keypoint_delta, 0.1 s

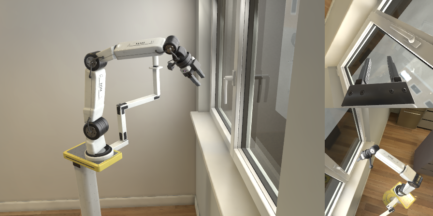R 143 269 1132, 60 78 20, 44 -53 72, 38. Camera 1665, -1 32 95, 100 4 0

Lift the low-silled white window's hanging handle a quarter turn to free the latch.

R518512502490500547513482504
